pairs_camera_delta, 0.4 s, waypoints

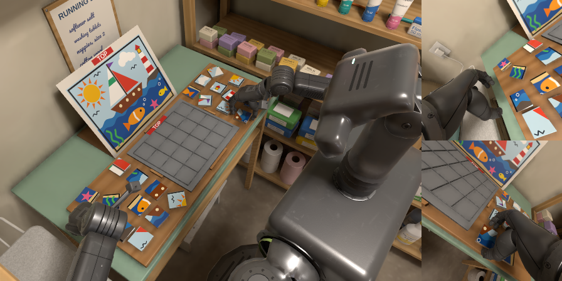R 118 -98 1159, -1 59 80, -89 -38 27, 59, tips 15 10 124, 24 84 125, 6 84 125, -10 40 66, -21 39 59. L -290 224 825, -1 60 80, 84 44 -32, 59, tips 15 -10 124, 24 -84 125, 6 -84 125, -10 -40 66, -21 -39 60. Base. Camera 911, 1 -60 -80

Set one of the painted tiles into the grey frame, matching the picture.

R: position x=+0 y=+8 z=+11 thumb thumb_x=+0 thumb_y=+0 thumb_z=+0 index index_x=+0 index_y=+0 index_z=+0 middle middle_x=+0 middle_y=+0 middle_z=+0 ring ring_x=+0 ring_y=+0 ring_z=+0 little little_x=+0 little_y=+0 little_z=+0 | L: position x=+0 y=+0 z=+0 grip=+1 thumb thumb_x=+0 thumb_y=+0 thumb_z=+0 index index_x=+0 index_y=+0 index_z=+0 middle middle_x=+0 middle_y=+0 middle_z=+0 ring ring_x=+0 ring_y=+0 ring_z=+0 little little_x=+0 little_y=+0 little_z=+0 | base forward=+0 left=+0 turn_left=+0.0
